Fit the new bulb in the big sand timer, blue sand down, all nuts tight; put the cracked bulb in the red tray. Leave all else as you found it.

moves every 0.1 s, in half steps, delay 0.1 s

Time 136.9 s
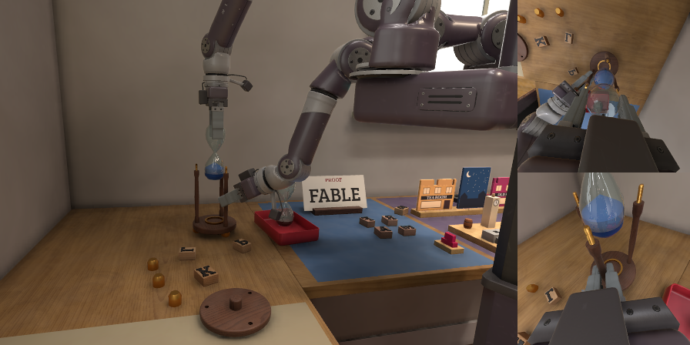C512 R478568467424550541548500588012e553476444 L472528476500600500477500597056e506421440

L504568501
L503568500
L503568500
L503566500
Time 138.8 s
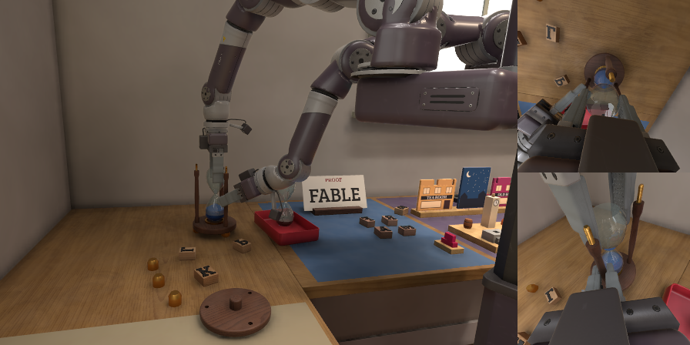C512 R478568467424550541548500588012e553476444 L473554476501600500477500597056e500440446

L500498500
L497502500
L498508499
L500510500
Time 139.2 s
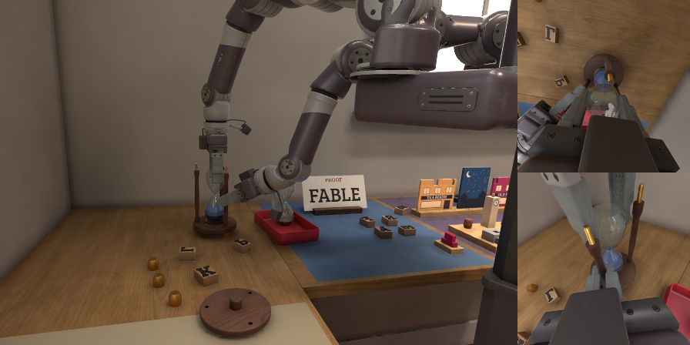C512 R478568467424550541547500588012e553476444 L472555476500600500477500597056e500441446

hold
L503500500
L503500500
hold
hold
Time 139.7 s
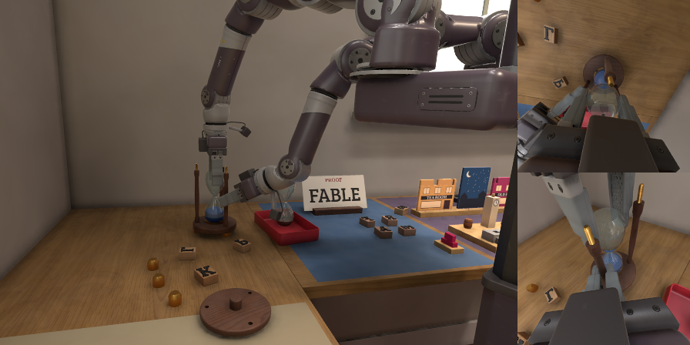C512 R478568467424550541547500588012e553476444 L472556476500600500477500597056e500442446

hold
hold
L503502500500500500516
hold
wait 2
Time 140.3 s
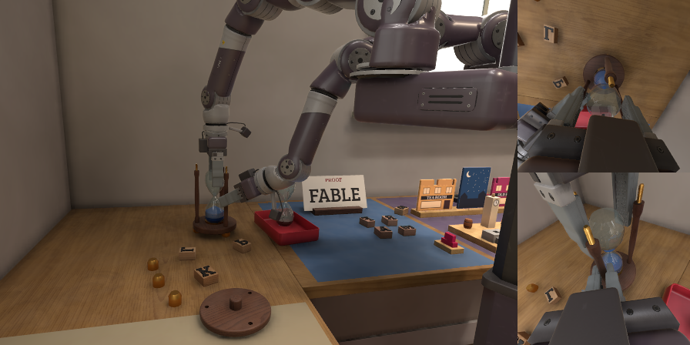C512 R478568467424550541547500588012e553476444 L472556476500600500477500597072e500442446

L503492500
L503484500
L502468501
L502450501
